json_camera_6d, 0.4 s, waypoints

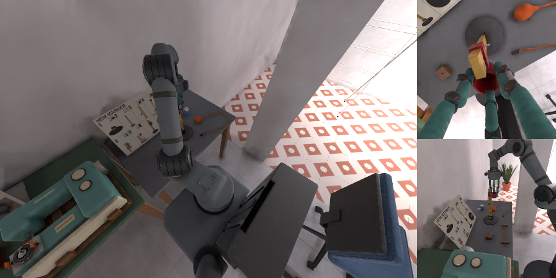R -177 -184 844, 0 57 82, 52 -70 49, 40. Camera 878, 0 -57 -82
{"arm": {"position": [-0.177, -0.184, 0.844], "rotation": [-0.852, -0.431, 0.297, 0.523, -0.696, 0.491], "gripper": 0.040}}

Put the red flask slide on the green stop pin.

{"arm": {"position": [-0.176, -0.154, 0.890], "rotation": [-0.852, -0.429, 0.299, 0.523, -0.703, 0.481], "gripper": 0.030}}
